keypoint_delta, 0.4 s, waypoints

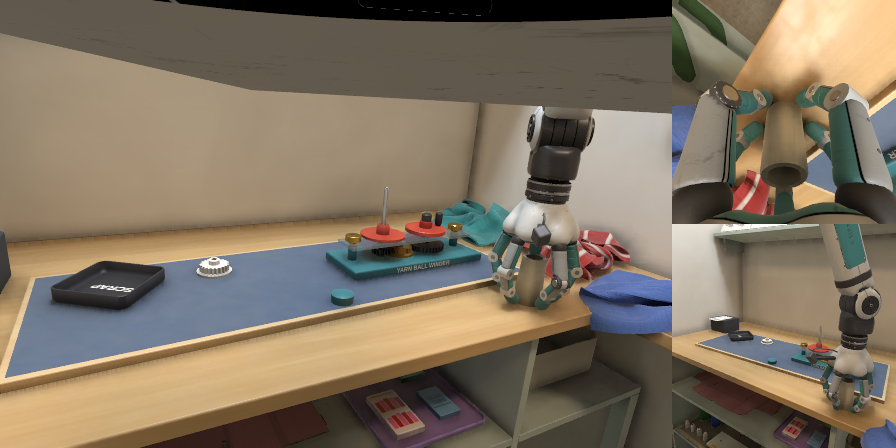R 321 272 622, 0 100 0, -18 0 98, 52, tips 0 -34 146, 32 -11 147, 20 27 147, -20 28 147, -32 -11 146. Camera 289, 1 27 96, 100 -5 0

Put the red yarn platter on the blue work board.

R500473500503499485497499516t500491500i508498500m506507500r494507500l491498500
